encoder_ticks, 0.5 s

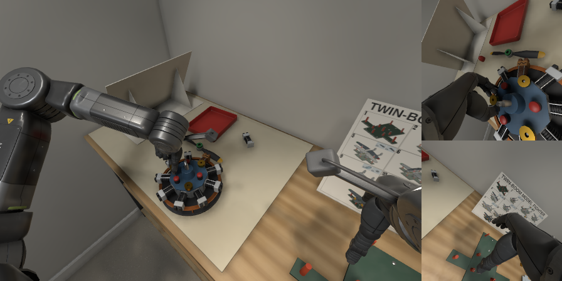R joints 114 50 -67 103 -103 98 -131, 527 -232 1074, 0 0 -100, 100 0 0, 96, tips 15 -12 123, 21 106 124, 4 106 125, -13 107 122, -28 104 102. L joints 137 33 -120 109 95 -99 116, 465 218 938, -23 3 -97, -56 -82 10, 27, tips 15 -26 124, 24 -67 125, 6 -68 125, -10 -40 62, -21 -40 56. Torso joints 179. Base. Camera 282 -156 1398, 51 53 -68, 67 -74 -8
3343,2612,1288,3217,875,3166,560,96,15,-12,123,21,106,124,4,106,125,-13,107,122,-28,104,102,3611,2429,680,3286,3135,921,3364,27,15,-26,124,24,-67,125,6,-68,125,-10,-40,62,-21,-40,56,179,0,0,2048

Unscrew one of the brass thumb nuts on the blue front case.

3343,2612,1288,3215,874,3165,559,96,15,-12,123,21,106,124,4,106,125,-13,107,122,-28,104,102,3623,2572,718,3436,2965,1102,2921,5,15,-31,124,24,-63,125,6,-61,125,-10,-40,66,-21,-39,59,179,0,0,2048
